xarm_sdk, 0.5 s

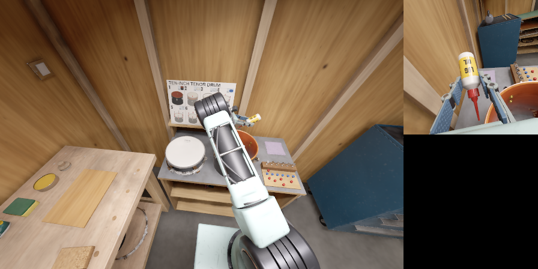R 694 -85 251, 29 -88 -37, -95 -31 0, 42. Base. Camera 1 144 809, 70 7 -71, 11 -99 0
arm.set_servo_cartesian([694.5, -84.7, 250.7, 179.9, -68.5, -71.9])
arm.set_gripper_position(258)
base.move(0.0, 0.0, 0.0)

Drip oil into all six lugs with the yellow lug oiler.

arm.set_servo_cartesian([637.3, -181.4, 249.8, 179.7, -68.5, -71.8])
arm.set_gripper_position(232)
